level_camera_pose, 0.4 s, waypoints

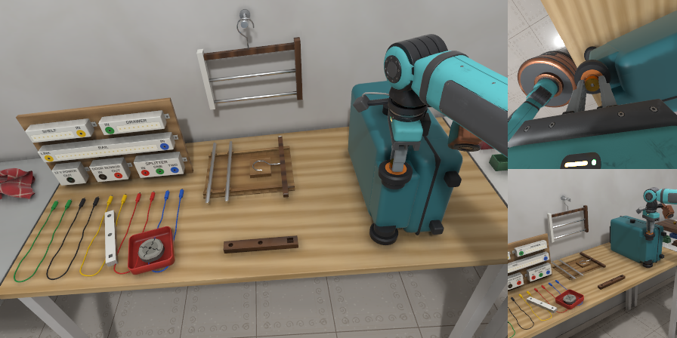R 244 526 582, 0 100 0, 17 0 98, 24. Camera 1570, -8 66 75, 99 12 0
R561631396500600500517500598024

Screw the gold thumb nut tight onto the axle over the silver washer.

R561631396500600500585500553000
